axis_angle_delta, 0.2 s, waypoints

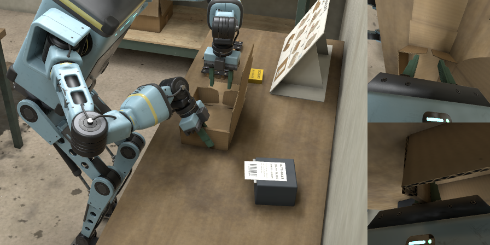R 540 -213 27, 56 4 -83, -6 100 1, 10. L 505 9 98, -1 0 -100, 100 6 -1, 49. Base. Camera 919 -1525 1119, -27 75 -60, 94 34 0

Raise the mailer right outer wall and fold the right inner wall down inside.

right position: 0.0 -0.1 -2.4; rotation: -0.35 -0.91 -0.23 0.3; gripper: 0.9
left position: 0.0 0.0 0.0; rotation: 0.26 0.13 0.96 0.7
base: 0.0 0.0 0.0
